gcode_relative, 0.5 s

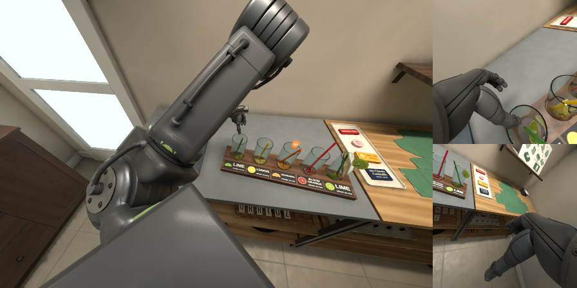R 387 -391 1210, 0 0 -100, 100 0 0, 81, tips 13 -10 103, 18 89 104, 3 90 105, -11 90 102, -24 88 86. L 521 374 1035, 7 -34 -94, -88 -47 11, 61, tips 13 -2 105, 20 -77 106, 5 -76 105, -8 -34 56, -18 -33 50. Base. Head 50 48. Camera 104 59 1486, 43 51 -74, 76 -64 0

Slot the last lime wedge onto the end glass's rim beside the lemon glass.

T2 G91 G1 X-118.8 Y61.2 Z-4.6 A13.0 B4.1 C7.7 S61.4
